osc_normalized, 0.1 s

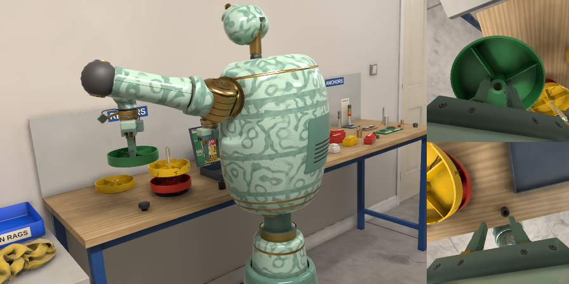R 333 -106 139, 0 0 -100, -35 -94 0, 48. L 397 255 230, 0 0 -100, 66 -75 0, 31. Base. Camera -600 1148 532, 58 -79 -21, -81 -58 -8

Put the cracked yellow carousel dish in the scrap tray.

[0.115, 0.072, 0.101, 0.000, -0.001, -0.114, 0.13, 0.000, 0.000, 0.000, 0.000, 0.000, 0.000, 1.00, 0.000, 0.000, 0.000]
